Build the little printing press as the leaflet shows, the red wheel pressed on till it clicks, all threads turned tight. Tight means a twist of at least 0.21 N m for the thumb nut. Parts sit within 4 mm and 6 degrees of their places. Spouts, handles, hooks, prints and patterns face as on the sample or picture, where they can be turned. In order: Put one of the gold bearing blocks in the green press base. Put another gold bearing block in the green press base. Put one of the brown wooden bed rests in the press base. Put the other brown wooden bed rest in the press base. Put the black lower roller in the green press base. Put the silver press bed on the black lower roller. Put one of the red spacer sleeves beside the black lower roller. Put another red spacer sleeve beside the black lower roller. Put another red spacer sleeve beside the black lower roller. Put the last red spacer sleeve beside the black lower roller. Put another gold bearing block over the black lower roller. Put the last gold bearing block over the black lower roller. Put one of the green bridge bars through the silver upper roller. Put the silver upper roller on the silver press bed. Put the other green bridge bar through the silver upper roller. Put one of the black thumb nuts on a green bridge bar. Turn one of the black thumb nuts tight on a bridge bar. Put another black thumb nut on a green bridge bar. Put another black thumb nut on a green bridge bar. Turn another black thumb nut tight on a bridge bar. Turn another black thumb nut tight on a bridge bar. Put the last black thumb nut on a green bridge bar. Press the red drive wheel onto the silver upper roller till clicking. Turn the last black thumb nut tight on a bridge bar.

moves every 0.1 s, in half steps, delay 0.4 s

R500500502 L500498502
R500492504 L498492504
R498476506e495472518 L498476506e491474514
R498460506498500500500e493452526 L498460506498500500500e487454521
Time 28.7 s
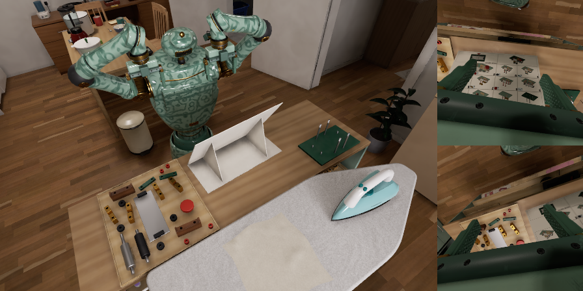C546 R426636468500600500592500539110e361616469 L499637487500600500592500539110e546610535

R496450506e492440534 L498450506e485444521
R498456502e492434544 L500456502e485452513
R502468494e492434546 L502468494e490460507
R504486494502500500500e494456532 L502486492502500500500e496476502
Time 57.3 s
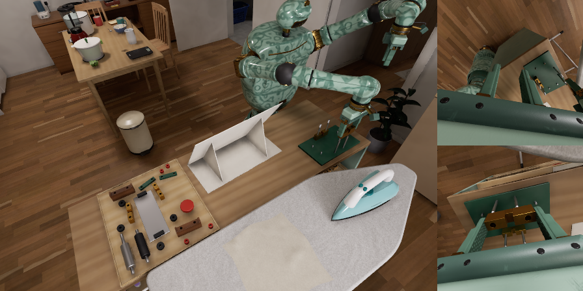C546 R631686444500600500414500449079e566633476 L682643505499600500467500406034e692612573

L500500502
R500498504
R502500506
R502502508
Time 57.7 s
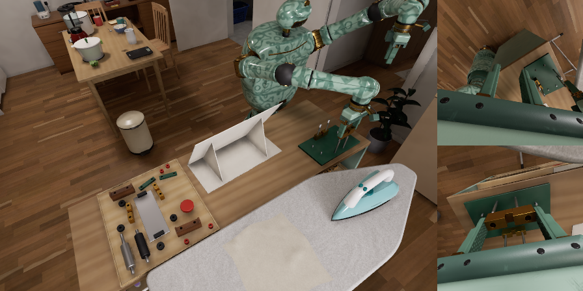C546 R631687444500600500414500448079e566633476 L684642506500600500469500405034e692612574

R504502508
R504504508502500500500
R503504510
R503504510
R502502508
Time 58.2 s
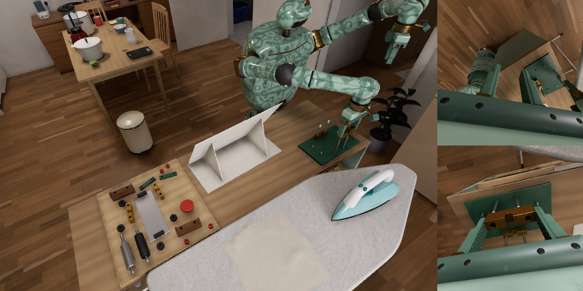C546 R632688445500600500414500448079e566633476 L684643506500600500469500405034e692612574

R502504508
R502504506
R502506504500502500500
R500506502
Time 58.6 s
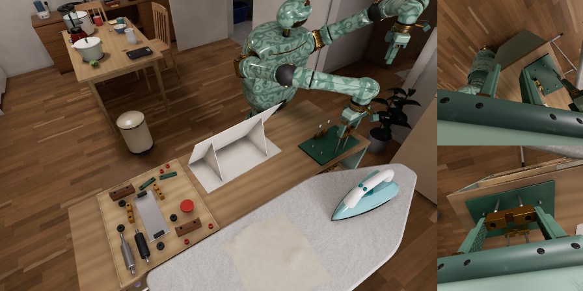C546 R633689446500600501414500448079e566634476 L684643506500600500469500405034e692612574

R500506502
R500508502
R498508502
R498508502
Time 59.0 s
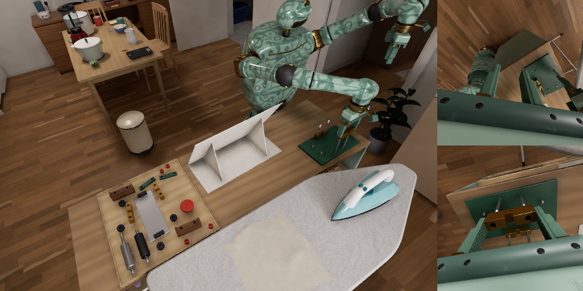C546 R633691447500600501414500449079e566635476 L684643506500600500469500405034e692612574

R500506502
R500506502
R500506502
R498508502
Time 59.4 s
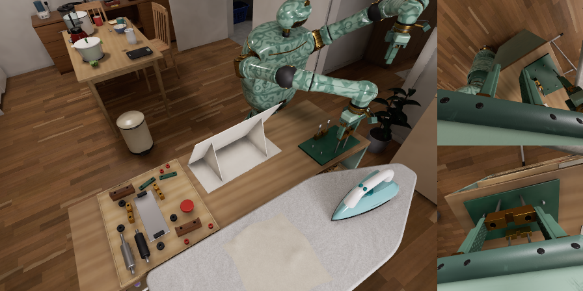C546 R633693447500600501414500449079e566635475 L684643506500600500469500405034e692612574

R500506502
R500506502
hold
R500498500
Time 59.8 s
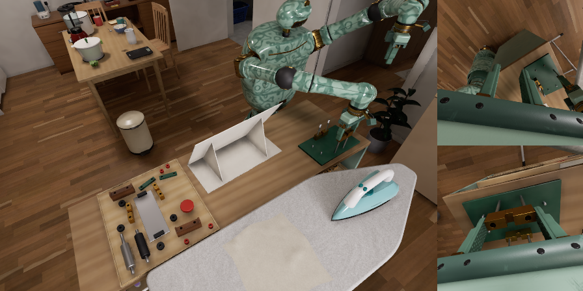C546 R633695447500600501414500449079e566636475 L684643506500600500469500405034e692612574

hold
hold
hold
hold
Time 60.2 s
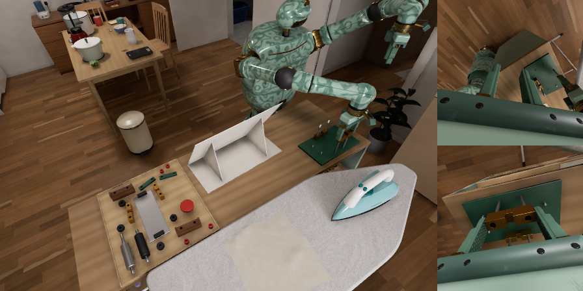C546 R633695447500600500414500449079e566637475 L684642506500600500469500405034e692612574

hold
R498498502
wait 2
R498502502
R498504502
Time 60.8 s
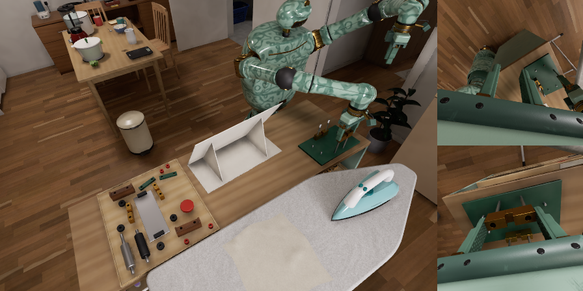C546 R633695447500600501414500449079e566637475 L684643506500600500469500405034e692612574

R498506502502500500500
R498508500
hold
hold
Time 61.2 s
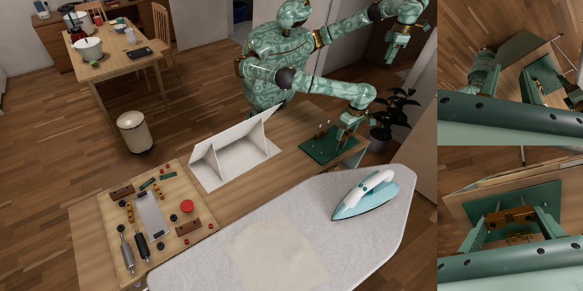C546 R633695447500600500414500449079e566637475 L684642506500600500469500405034e692612574

hold
R500496502
R500504502
R500518502
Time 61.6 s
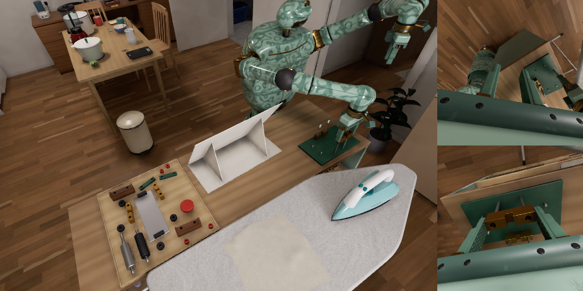C546 R633697447500600502414501449079e566638475 L684643506500600500469500405034e692612574

R498540502
R498558502
R498562502
R500556504
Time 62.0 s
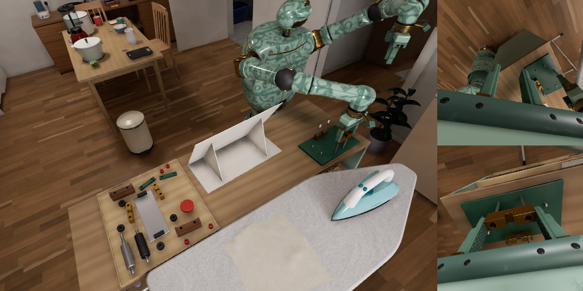C546 R633698447500600502414501449079e566638475 L684642506500600500469500405034e692612574

R500540504
R500524502
R498512502
hold
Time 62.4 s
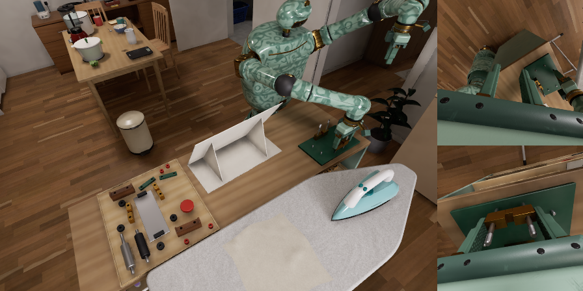C546 R633710447500600502414501449080e566644473 L684643506500600500469500405034e692612574

hold
R498500502500500500511
hold
hold
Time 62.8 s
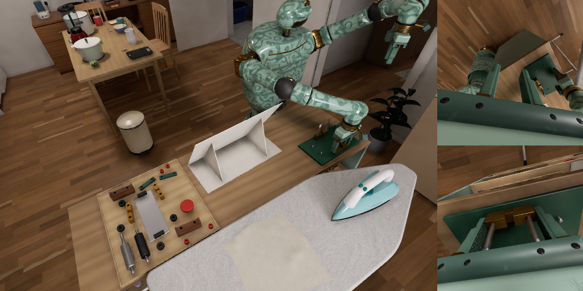C546 R633715447500600501414501449079e566648473 L684642506500600500469500405034e692612574

hold
R500496502
R500482502
R500462500
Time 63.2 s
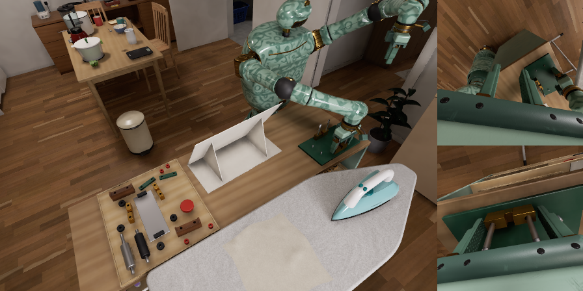C546 R633715447500600501414500449090e566648473 L684643506500600500469500405034e692612574

R500432500
R500408502
R498392502500496500500
R494390506500490500500
R483394517500480500500
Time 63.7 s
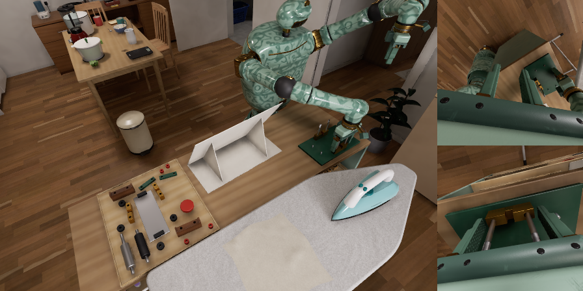C546 R633711447500600501414500449090e566645473 L684643506500600500469500405034e692612574

R470400528500470500460
R456412542500466500460
R443422553500468500461
R437430559502470500500
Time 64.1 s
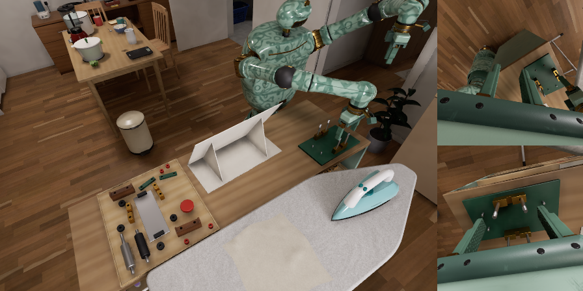C546 R633691448500600501416501446090e565634475 L684643506500600500469500405034e692612574

R433434562502470500500
R432438564502468502500
R432438566500470502500
R432438566500470500500
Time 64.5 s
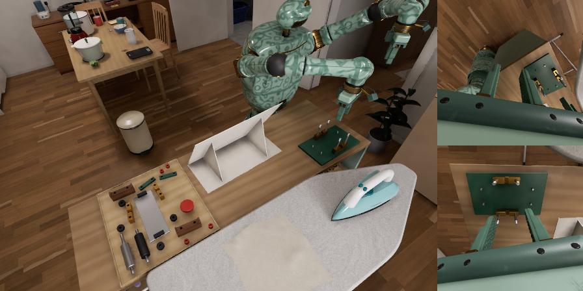C546 R624671456500600500430500429049e554620476 L684643506500600500469500405034e692612574

R430438566502470500500
R435444561502472500500
R443448555502476500500
R460462542502482502500
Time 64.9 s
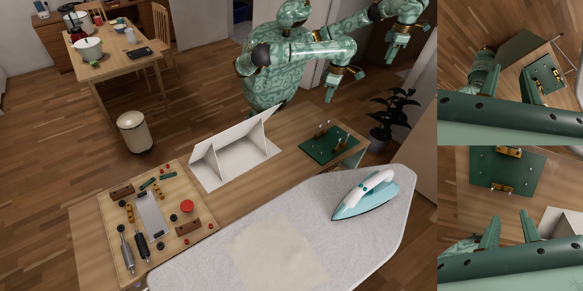C546 R610658469500600500448500415034e538610478 L684643506500600500469500405034e692612574

R475476525502488502500
R487490511
hold
R500500502500500500500
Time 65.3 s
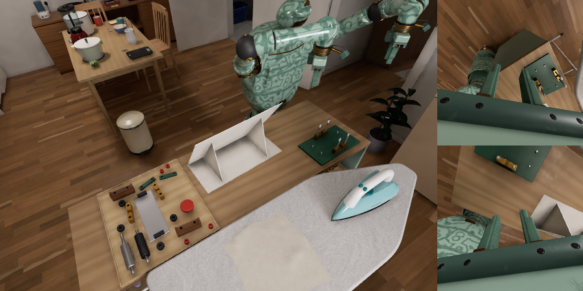C546 R597645482501600500466500406034e524604482 L684642506500600500469500405034e692612574

hold
hold
B500498500
B500495500
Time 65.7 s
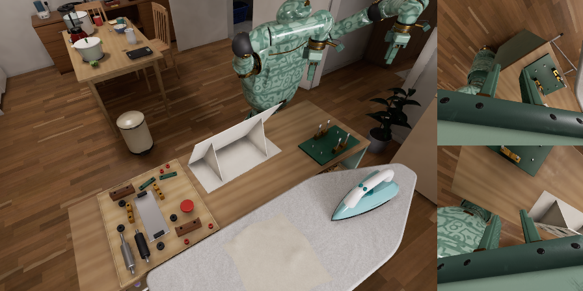C546 R593642485500600500471500404034e522603483 L684643506500600500469500405034e692612574

B500491500
B499488500
B499484500
B499480500
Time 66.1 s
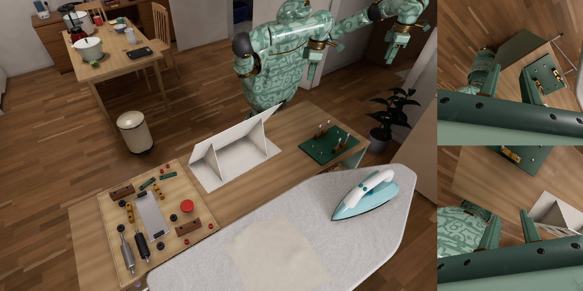C546 R593642485500600500471500404034e522603483 L684643506500600500469500405034e692612574

B500477500
B499474500
B499470500
B499467500
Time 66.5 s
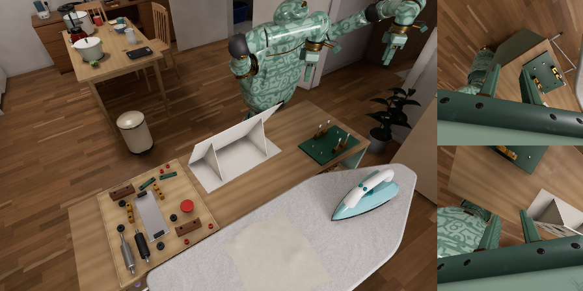C546 R589642483500600500471500404034e517603481 L679643504500600500469500405034e687612572

B499463500
B499461500
B499457500
B498454500
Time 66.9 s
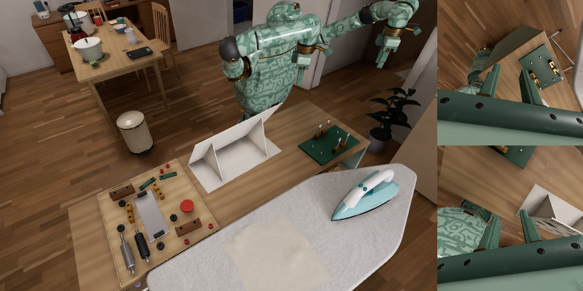C546 R579643478500600500471500404034e508603476 L670643498500600500469500405034e678612566

B498452500
B498450500
B498447500
R498500500 B498444500
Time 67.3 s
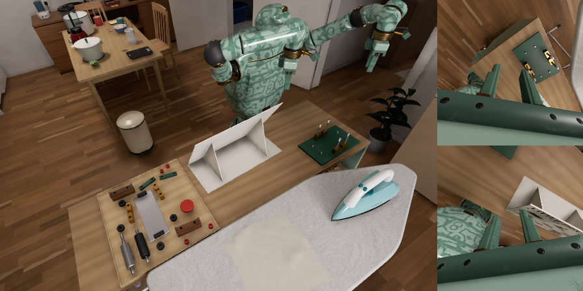C546 R565642470500600500471500404034e493603468 L655643490500600500469500405034e663612558

B498443500
B498440500
B498439500
B498438499
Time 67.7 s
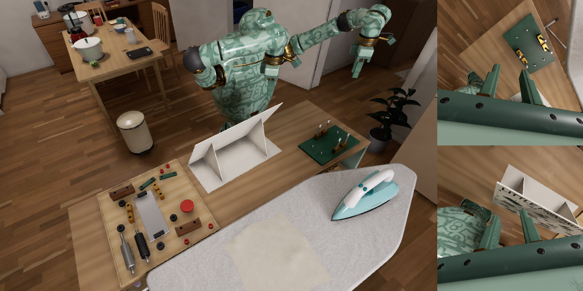C546 R546642460500600500471500404034e474603458 L636643481499600500469500405034e644612549

B498436500
B498435500
B498434500
B498432500
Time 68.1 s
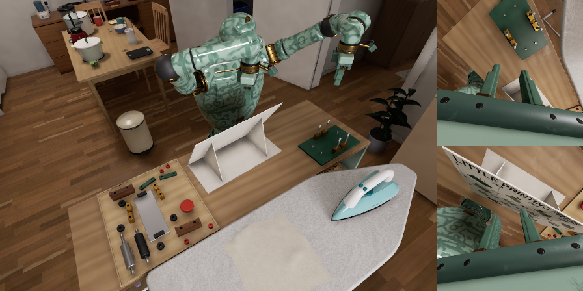C546 R523643448500600500471500404034e451603446 L614642469500600500469500405034e622612537

B498431500
B497430500
B497432500
B498432500
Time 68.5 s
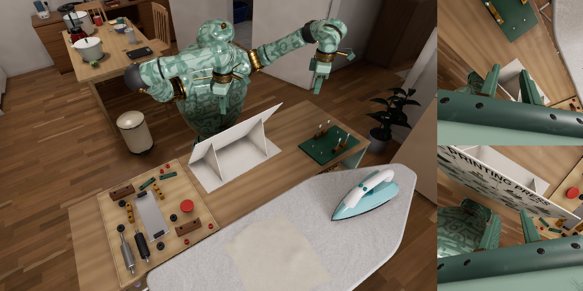C546 R499643435500600500471500404034e427603433 L589643456500600500469500405034e597612524

B498432500
B498432500
B497432499
B498433499
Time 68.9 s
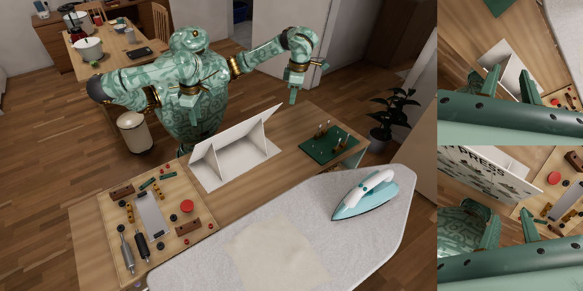C546 R472643421500600500471500404034e401603419 L563642442500600500469500405034e571612510

B498434500
B498435500
B498436500
B498438500
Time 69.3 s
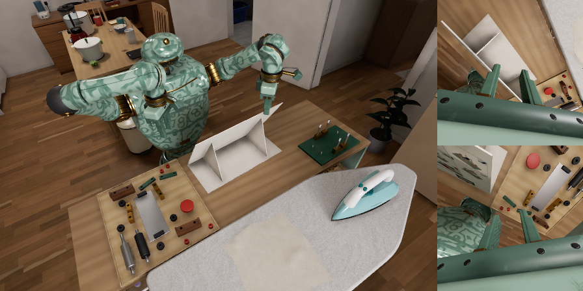C546 R446643408500600500471500404034e375603406 L537642428500600500469500405034e546612496

B498440500
B498441500
B498444500
B498445500
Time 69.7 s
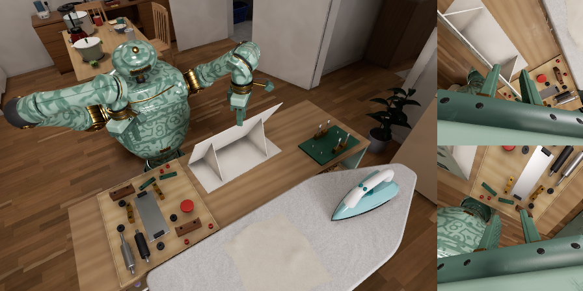C546 R422643395500600500471500404034e350603393 L512643415500600500468500405034e521612483

B498448500
B498451500
B498453500
B499456500
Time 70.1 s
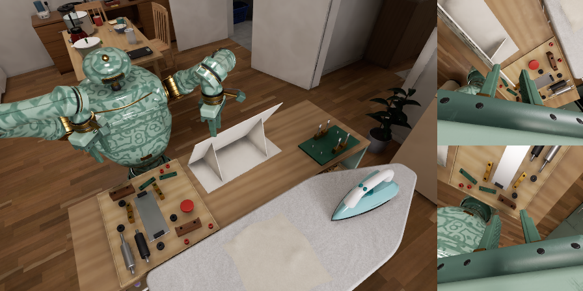C546 R397643382500600500471500404034e323603378 L488642402500600500468500405034e493612469

B499458500
B499462500
B498465500
B499468500
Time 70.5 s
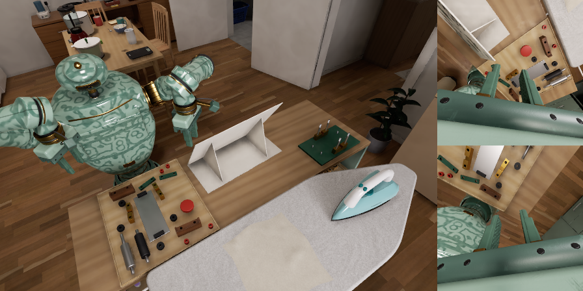C546 R381643373500600500471500404034e309603371 L471642394500600500468500405034e480612462

B499472500
B499475500
B499478500
B500482500
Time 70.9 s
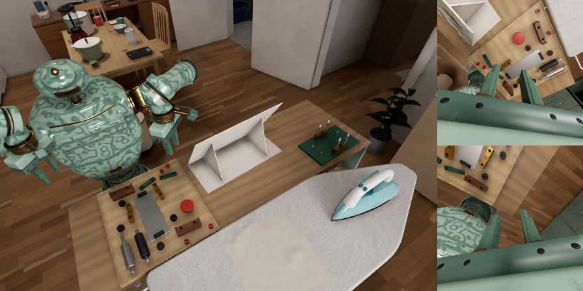C546 R366643365500600500471500404034e294603364 L457643386500600500468500405034e465612454

B500485500
B500489500
B499493500
hold
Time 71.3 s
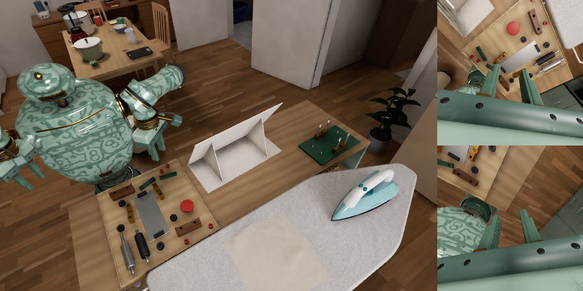C546 R356643360500600500471500404034e285603358 L447642381500600500468500405034e455612449

hold
hold
hold
hold
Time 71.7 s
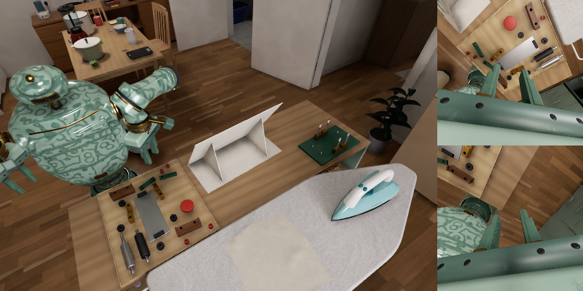C546 R352643358500600500471501404034e280603356 L442642378500600500468500405034e451612446

hold
hold
R507508510500496500500 L504510494500496500500
R519520521500492500500 L511526485500490500500
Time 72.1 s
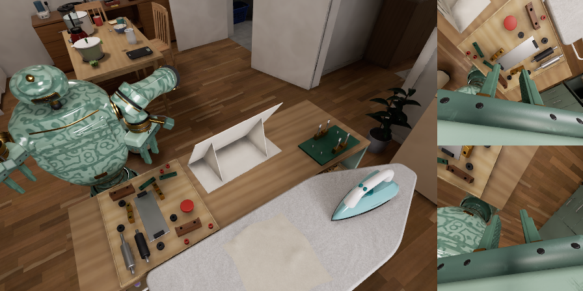C546 R352643358500600500471500404034e280603356 L442643378500600500468500405034e451612447

R536538538500484500500 L524550471500480500500
R549552551500478500500 L532568460500474500500
R555562557500474500500 L537578454500470500500
R557564561500474500500 L539580452498468500500
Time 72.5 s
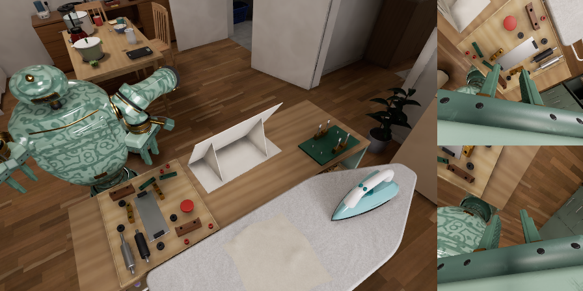C546 R353644359500600500473500404034e281603356 L443644378500600500470500404034e451612446

R557564563500474498500 L539582452498466498500
R559564563500472498500 L537584452498468498500
R559566563500472498500 L535584454500468498500
R559568561500472498500 L532588458500468500500
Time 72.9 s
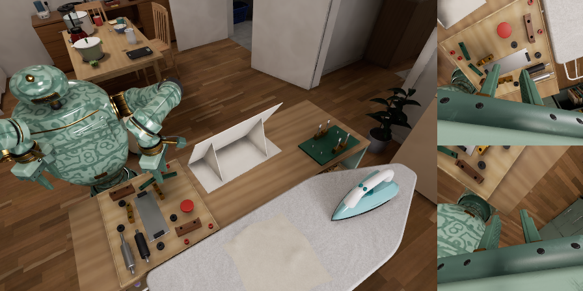C546 R363655370500600500489500401034e291606353 L450659369499600501490500401034e453620440

R557570559500472498500 L528594463498468500500
R553574557500472500500 L524594471498468498500
R545580551500470500500 L513590485498472498500
R536588540500470498500 L502582494498478498500
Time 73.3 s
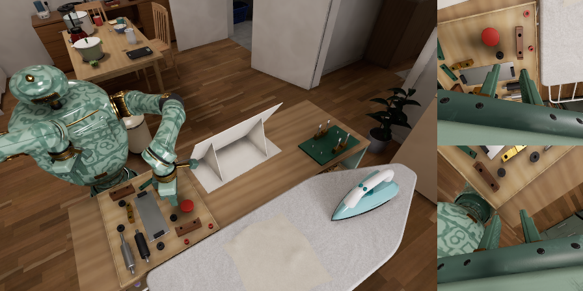C546 R376670383500600500509500400034e307611353 L457677359500600501514501401034e453631432

R523592525500472498500 L498562500498486500500
R508586508500476498500 L500538500
R500566502500484498500 L500520502
R498542500 L498508502
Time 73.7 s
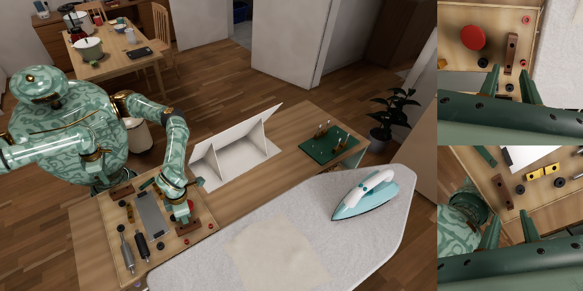C546 R386686394500600500530500405034e324619356 L461697354500600500535500406034e453643426

R498522500500498500500 L498502502
R500510500
hold
L500498500
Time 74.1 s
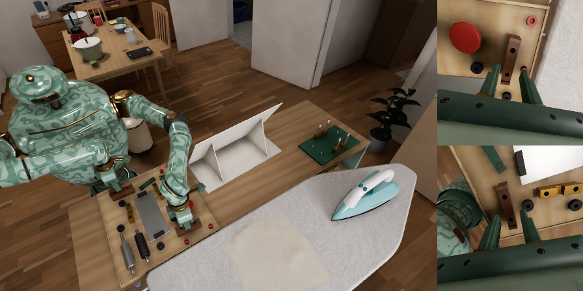C546 R388703396501600500544500410034e331629355 L461705354500600499539499408034e454649427

hold
hold
R498516506 L502516504500498500500
R495534510 L506534504
R496542508 L506544504502498500500
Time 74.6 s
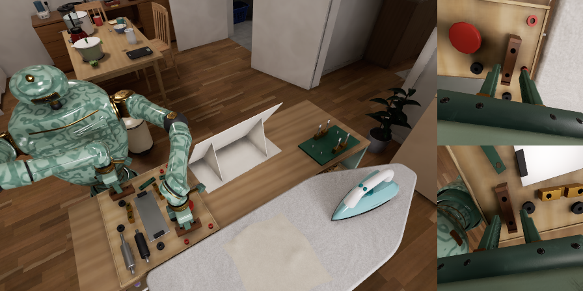C546 R389704396500600500544500410034e331630355 L461705354500600499539499408034e454649427

R498540504 L502544502
R498534502 L498534500
R500522500 L498522500
R500510500 L500508500498500500500
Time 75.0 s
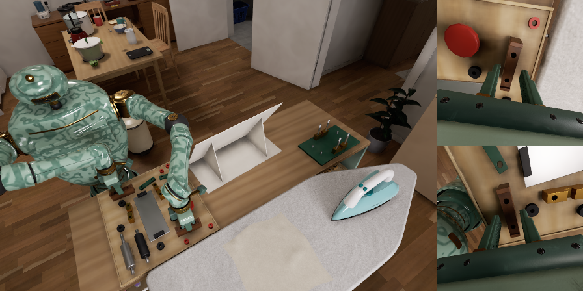C546 R388709397500600500544500410034e332632355 L462710354500600500540500408034e454651427

hold
hold
R498498502500500500466 L498500502500500500466
hold
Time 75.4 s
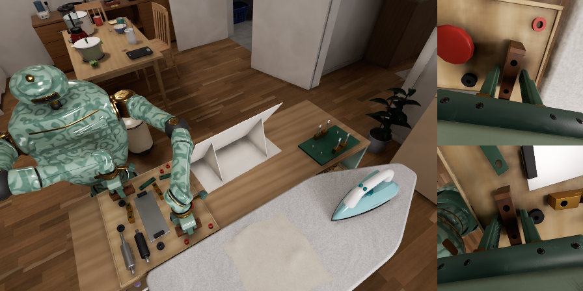C546 R388715397500600500544500410034e334636354 L462717354500600500540500408034e454655426

hold
hold
hold
hold
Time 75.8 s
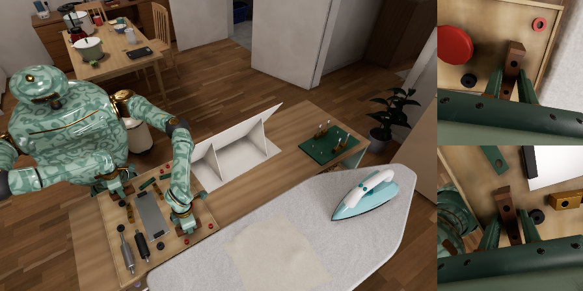C546 R388716397500600500544500410034e334637354 L462717354500600500540500408019e454656427

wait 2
R500482500 L500484502
R500460500 L500466502
R500430500 L498436500
R500406502500504500500 L498414500500502500500
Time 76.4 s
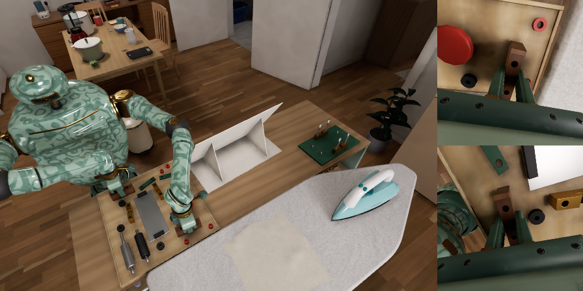C546 R388716397500600500544500410019e334637354 L462717354500600500540500408019e454656427

R498392498500514500500 L498400502500510500500
R495388490500524500500 L496396504500518500500
R486398467500528500500 L482398507500524500500
R473414444500528502500 L465404510500526500500
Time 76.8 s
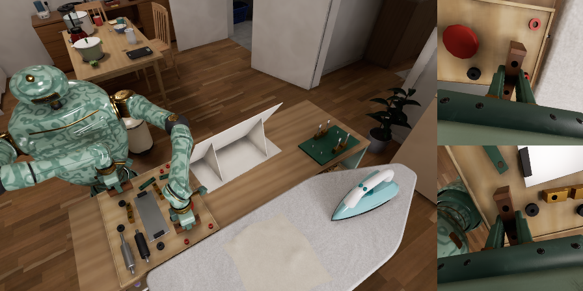C546 R388705397501600500544500410019e332632355 L462708354500600500540500408019e454652427

R466426426500526502500 L451412513500528500500
R462432418500526500500 L441416517502530500500
R461440414500524500500 L433422518502528500500
R459442410500522500500 L429424520500528500500
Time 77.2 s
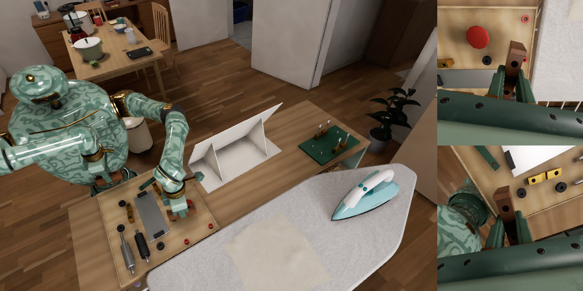C546 R386683392501600500528500404019e325620356 L460687355500600499527499404019e453640427

R459446410500522502500 L427428520500528500500
R459446410498522502500 L427426522502528500500
R459444408498524502500 L427426522502528500500
R459444408498524500500 L427428520500528500500
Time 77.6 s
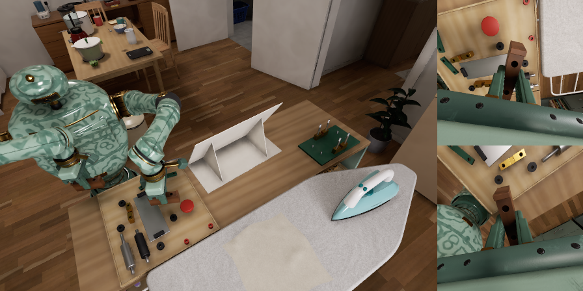C546 R378669375501600501510501401019e310613352 L447669358500600500506500400019e451629430

R459446408498522500500 L431434518500526502500
R459448408498522502500 L441442517500522502500
R461448412498522502500 L457458514500516500500
R466454424498518502500 L475476509500508500500
